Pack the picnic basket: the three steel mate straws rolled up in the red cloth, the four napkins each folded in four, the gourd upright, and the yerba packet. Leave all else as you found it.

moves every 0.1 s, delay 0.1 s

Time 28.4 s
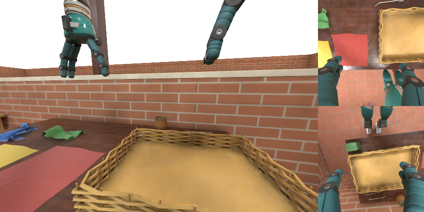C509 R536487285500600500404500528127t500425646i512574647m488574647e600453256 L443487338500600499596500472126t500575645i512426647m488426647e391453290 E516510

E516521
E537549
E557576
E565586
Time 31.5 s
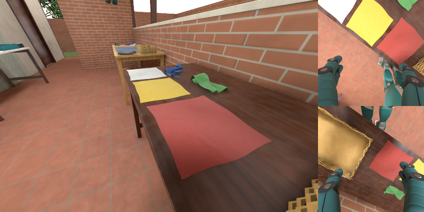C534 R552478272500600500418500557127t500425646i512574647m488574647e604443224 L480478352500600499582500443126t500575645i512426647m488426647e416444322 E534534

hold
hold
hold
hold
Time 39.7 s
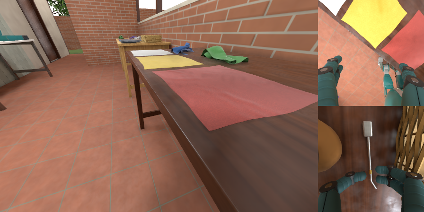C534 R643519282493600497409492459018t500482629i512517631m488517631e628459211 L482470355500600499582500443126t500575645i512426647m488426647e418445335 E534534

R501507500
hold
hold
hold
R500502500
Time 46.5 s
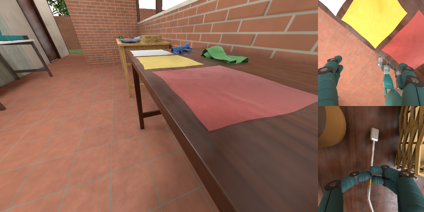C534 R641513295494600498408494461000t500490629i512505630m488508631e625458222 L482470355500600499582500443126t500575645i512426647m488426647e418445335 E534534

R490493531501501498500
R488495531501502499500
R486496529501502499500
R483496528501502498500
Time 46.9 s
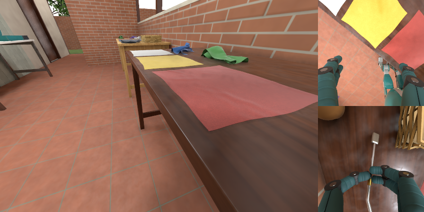C534 R637510308496600499407496463000t500490629i512505630m488508631e619458236 L482470355500600499582500443126t500575645i512426647m488426647e418445335 E534534

R482496527e483494524
R479497526501501498500
R478498525501502498500t500503499i500499500m500496498
R476499522t500502499
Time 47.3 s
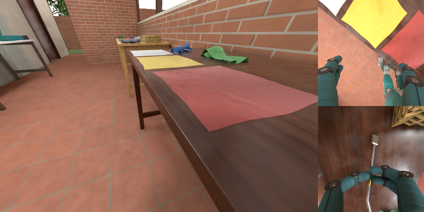C534 R628509320499600500406499465000t500491628i512505630m488506631e612456247 L482471355500600499582500443126t500575645i512426647m488426647e418445335 E534534

R474499519500502499500t500501500m500498499
R473500515t500501500i500499500
R482500508m500499500
Rt500501500i500499500
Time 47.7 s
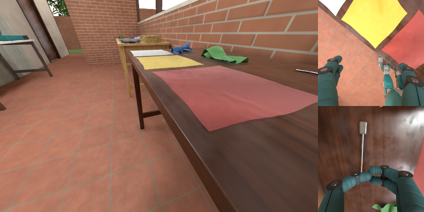C534 R617509328500600500406500467000t500493628i512504630m488504630e605456254 L482471355500600499582500443126t500575645i512426647m488426647e418445335 E534534

Rt500501500m500498500
R500500500i500499500
R501500497m500500499
R504500492500501500500t500499501i500502500m500502500
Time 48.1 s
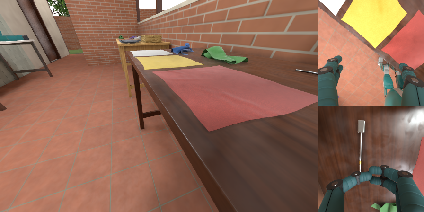C534 R616508328500600500406500467000t500493628i512504630m488503630e605456254 L482471355500600499582500443126t500575645i512426647m488426647e418445335 E534534

R508500486500502500500t500494502i500508501m500508501
R510501481500503500500t500498501i500504501m500504501
R511502478500503500500t500491501i500510501m500510501
R510502478500503500500t500499500i500502500m500502500
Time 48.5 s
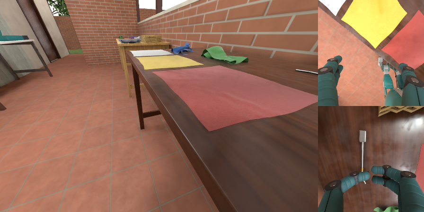C534 R620509321501600500404501471003t500490629i512509631m488509631e610457248 L482471355500600499582500443126t500575645i512426647m488426647e418445335 E534534

R510503479500504501500t500491500i500509500m500509500
R511504479500504501500t500498500i500502500m500502500
R511506479500504500500t500491501i500509500m500509500
R510508480500504500500t500493501i500508500m500508500
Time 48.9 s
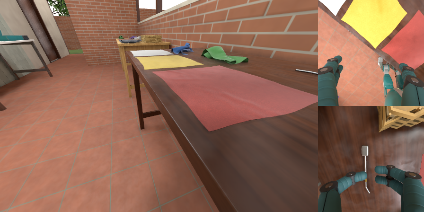C534 R625510312500600500403500476016t500483630i512516631m488515631e618458238 L482471355500600499582500443126t500575645i512426647m488426647e418445335 E534534

R509512482
R508517485499502501500t500501499i500499500m500499500
R505521491500502500500t500498499i500501500m500502500
R503523496500502500500e502507495
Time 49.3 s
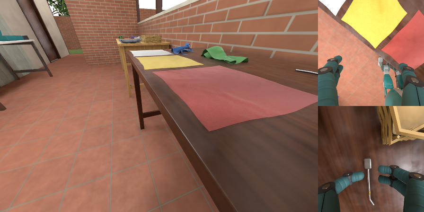C534 R628516304500600500402500480027t500478630i512521631m488521631e622461230 L482471355500600499582500443126t500575645i512426647m488426647e418445335 E534534

R501520499t500498500
R500515500m500501500
R500509500
hold
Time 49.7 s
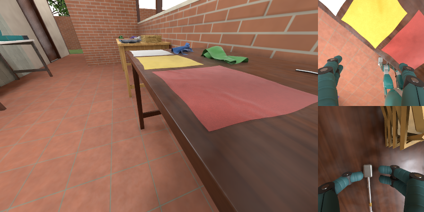C534 R629524304500600500402500482031t500475629i512523631m488524631e622464229 L482471355500600499582500443126t500575645i512426647m488426647e418445335 E534534

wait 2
R500501500
R500502500
R500503500
R500503500
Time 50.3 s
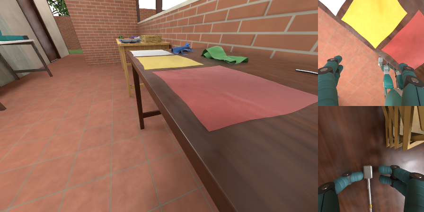C534 R629525304500600500402500481031t500475629i512523631m488524631e622464229 L482471355500600499582500443126t500575645i512426647m488426647e418445335 E534534

R500503500
R500503500
R500504501
R500503501
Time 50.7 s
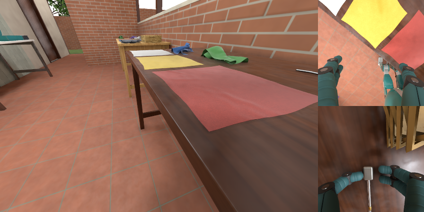C534 R629526304500600500402500481031t500475629i512523631m488524631e622465229 L482471355500600499582500443126t500575645i512426647m488426647e418445335 E534534

R500503500
R500503500
R500503500
R500504500i500501500
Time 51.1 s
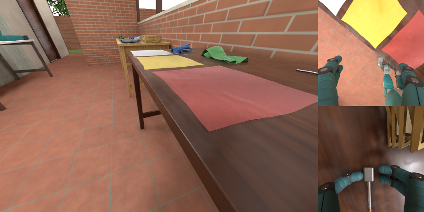C534 R629528304500600500402500481031t500475629i512523630m488523631e622466229 L482471355500600499582500443126t500575645i512426647m488426647e418445335 E534534

R500500500
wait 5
Rt500505500i500495500m500495500
hold
R500501500i500495500m500495500
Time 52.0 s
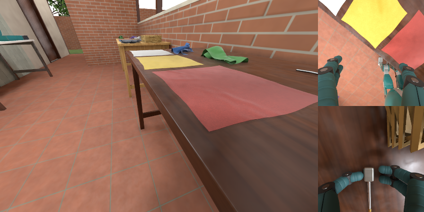C534 R629528304500600500402500481029t500477629i512523630m488523631e622466229 L482471355500600499582500443126t500575645i512426647m488426647e418445335 E534534

Rt500503500i500495500m500495500
R500502500i500495500m500495500
Rt500498500i500501500m500495500
Rt500499500i500499500m500500499
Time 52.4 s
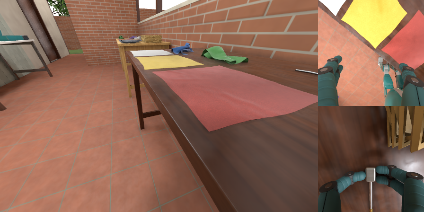C534 R629528304500600500402500481020t500480630i512517631m488517631e622466229 L482471355500600499582500443126t500575645i512426647m488426647e418445335 E534534

Rt500502499i500498499m500499499
R500501500t500505498i500496499m500498499
Rm500497499
R500501500t500505498i500496499m500496499
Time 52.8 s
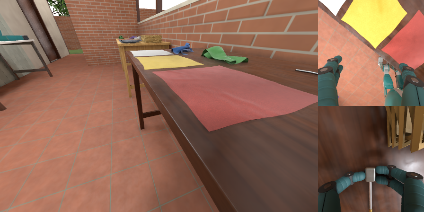C534 R629528304500600500402500481019t500480629i512517630m488516630e622466229 L482471355500600499582500443126t500575645i512426647m488426647e418445335 E534534

Ri500496499
hold
Rt500505498
R501502500
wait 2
R500498500
R500495500
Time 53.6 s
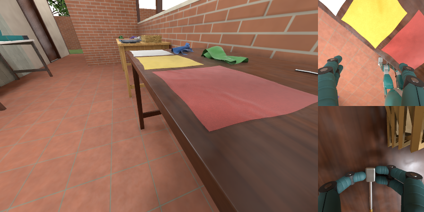C534 R629528304500600500402500481018t500481629i512516630m488516630e622466229 L482471355500600499582500443126t500575645i512426647m488426647e418445335 E534534

R500493500
R500492500
R500492500
R500492500
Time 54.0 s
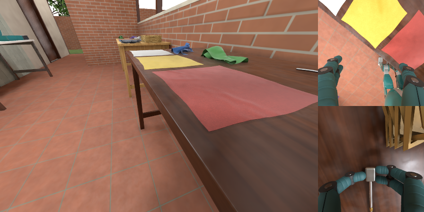C534 R629525304500600500402500481018t500481629i512516630m488516631e622465229 L482471355500600499582500443126t500575645i512426647m488426647e418445335 E534534

R500493500
R500493500
hold
hold
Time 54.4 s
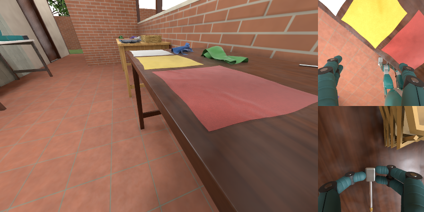C534 R629522304500600500402500481018t500481629i512516630m488516631e622463229 L482471355500600499582500443126t500575645i512426647m488426647e418445335 E534534

R500500500i500495498m500495497
hold
hold
hold
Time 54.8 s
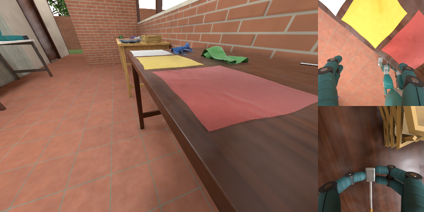C534 R629522304500600500402500481018t500481629i512516630m488515630e622463229 L482471355500600499582500443126t500575645i512426647m488426647e418445335 E534534

hold
R494497504
R486494509500499500500
R478491513
R472489515500498500500
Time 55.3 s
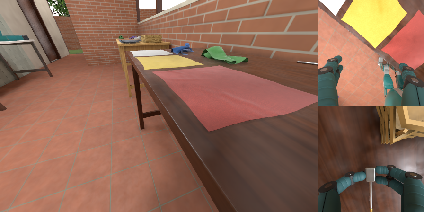C534 R626521306500600500402500481018t500481629i512516630m488515630e622463231 L482471355500600499582500443126t500575645i512426647m488426647e418445335 E534534

R468490515
R466493511500498500500
R464496506e495497508
R463498502500499500500e496497507
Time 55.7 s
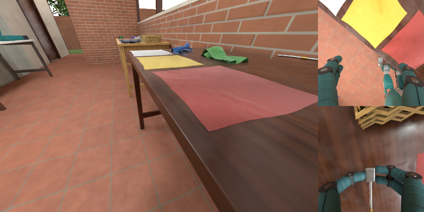C534 R612516311500600500402500478018t500481629i512516630m488515630e618462237 L482471355500600499582500443126t500575645i512426647m488426647e418445335 E534534

R464500499
R463501497
R463500497500499500500
R463500496
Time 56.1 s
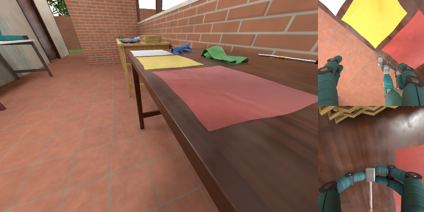C534 R596516311500600500403500477018t500481629i512516630m488515630e617462240 L482471355500600499582500443126t500575645i512426647m488426647e418445335 E534534

R464500496
R464500495500499501500
R464500494
R464500493
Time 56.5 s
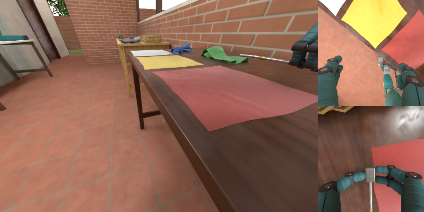C534 R579516309500600500403501476018t500481629i512516630m488515630e614463243 L482471355500600499582500443126t500575645i512426647m488426647e418445335 E534534

R464500493500499500500e491498512
R463500493
R464500493
R464501492
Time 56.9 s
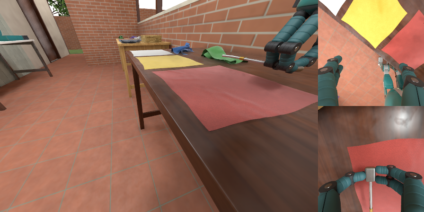C534 R563516306501600501403501475018t500481629i512516630m488515630e610463248 L482470355500600499582500443126t500575645i512426647m488426647e418445335 E534534

R464502491
R465502491
R465503492
R465505492
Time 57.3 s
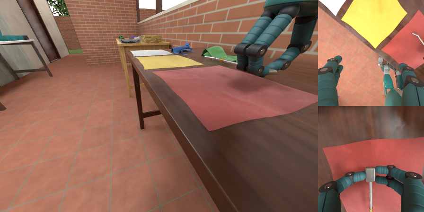C534 R547517303500600500403501475018t500481629i512516630m488515630e604464255 L482470355500600499582500443126t500575645i512426647m488426647e418445335 E534534

R466510492
R470514492
R483517495
R495516499
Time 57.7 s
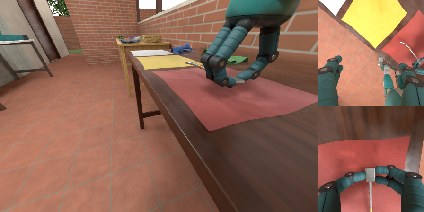C534 R533521299500600500403501475018t500481629i512516630m488515630e597468261 L482470355500600499582500443126t500575645i512426647m488426647e418445335 E534534

R500510500
hold
hold
hold
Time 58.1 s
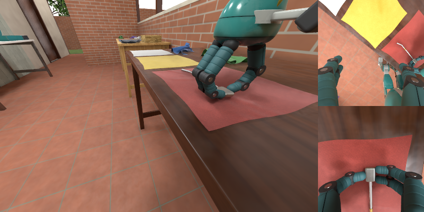C534 R531525299500600500403500475018t500481629i512516630m488515630e596470261 L482470355500600499582500443126t500575645i512426647m488426647e418445335 E534534

R501501499
R501503497
R501504496
R500503497
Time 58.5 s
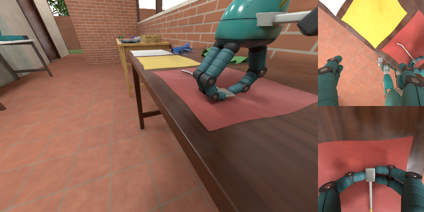C534 R532526298500600500403500475018t500481629i512516630m488515630e596471261 L482470355500600499582500443126t500575645i512426647m488426647e418445335 E534534

R500501498
hold
hold
hold
Rt500502499i500497498m500498499
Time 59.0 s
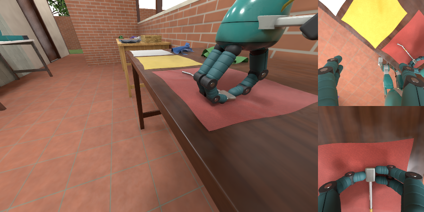C534 R532527297500600500403500475018t500481629i512516630m488515630e597471260 L482470355500600499582500443126t500575645i512426647m488426647e418445335 E534534

Rt500501500i500499500m500499500
Rt500499500i500502500m500502500
Rt500497500i500503500m500503500
Rt500496500i500504500m500504500
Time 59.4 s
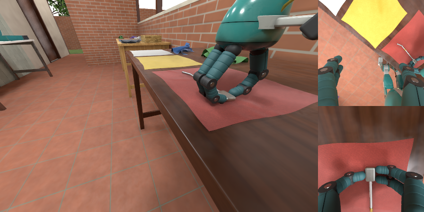C534 R532526297500600500403500475021t500480630i512518631m488517631e597471260 L482470355500600499582500443126t500575645i512426647m488426647e418445335 E534534

Rt500495500i500506500m500506500
Rt500497500
Rm500504500
hold
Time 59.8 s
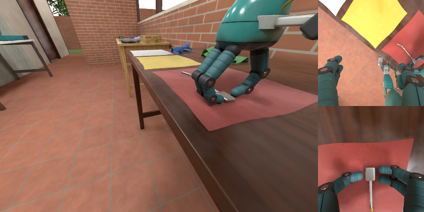C534 R532526297500600500403500475031t500475629i512523631m488522631e597471260 L482470355500600499582500443126t500575645i512426647m488426647e418445335 E534534

hold
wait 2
R500490500500501500500
R501477500500503500500
R503464499499505500500e502476501
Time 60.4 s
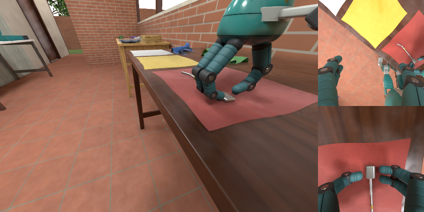C534 R532523297500600500403500476033t500475629i512524631m488524631e597470260 L482470355500600499582500443126t500575645i512426647m488426647e418445335 E534534

R506457498499508500500
R511458496500513500500
R517465492500516500500
R524468487500518500500e519469482
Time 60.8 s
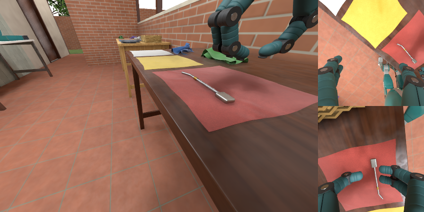C534 R536506296500600500400500492033t500475629i512524631m488524631e599460260 L482471355500600499582500443126t500575645i512426647m488426647e418445335 E534534

R530470483500519500500e526467473
R535473480499519500500e527478469
R537477479499519500500e527487466
R537483478500518500500e526490463
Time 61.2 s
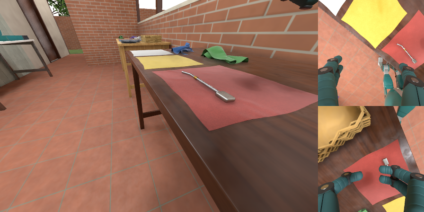C534 R549493288500600500402500520033t500475629i512524631m488524631e609448249 L482470355500600499582500443126t500575645i512426647m488426647e418445335 E534534

R536487478500518500500e523493463
R534493479499519500500e520496464
R532496480499519500500e518495463
R531498479499518500500
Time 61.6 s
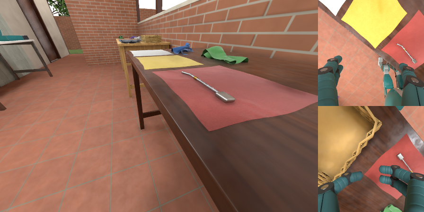C534 R565488278500600500412500547033t500475629i512524631m488524631e619445232 L482470355500600499582500443126t500575645i512426647m488426647e418445335 E534534

R531498478500518500500
R531499478500518500500
R531499478500519500500
R531499477499519500500
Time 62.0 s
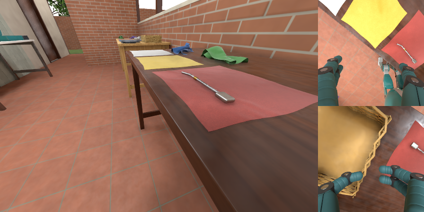C534 R579488269499600500429499570033t500475629i512524631m488524631e626444215 L482471355500600499582500443126t500575645i512426647m488426647e418445335 E534534

R530498477499518500500
R530498476500518500500
R531499476500519499500
R532499475500519499500
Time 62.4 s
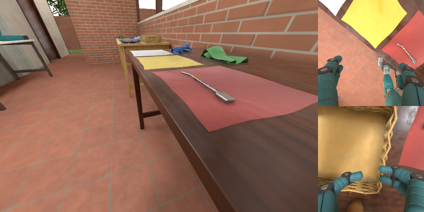C534 R592487258499600500452500588033t500475629i512524631m488524631e627442195 L482471355500600499582500443126t500575645i512426647m488426647e418445335 E534534

R532499475500518500500
R532499475500518500500
R532499475500518500500
R532499475499519500500
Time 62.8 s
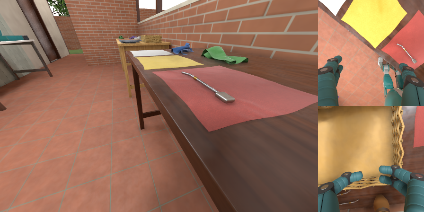C534 R607487247500600500478500598033t500475629i512524631m488524631e624439177 L482471355500600499582500443126t500575645i512426647m488426647e418445335 E534534

R532499475499519500500
R533500475500518500500
R534500474500518500500
R534499474500519499500
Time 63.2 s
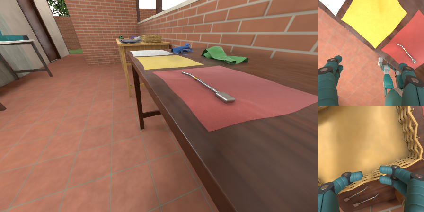C534 R621486236499600500507500600033t500475629i512524631m488524631e618436163 L482471355500600499582500443126t500575645i512426647m488426647e418445335 E534534

R534500475500519499500
R535500475500518500500
R535500475500518500500e492498489
R538502473500518500500
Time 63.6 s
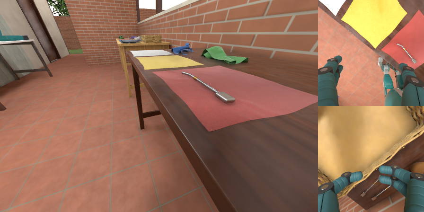C534 R637486224499600500535500594033t500475629i512524631m488524631e612432155 L482471355500600499582500443126t500575645i512426647m488426647e418445335 E534534

R540505473500517499500
R540509473499516499500
R540512474500516500500
R540516474500516500500
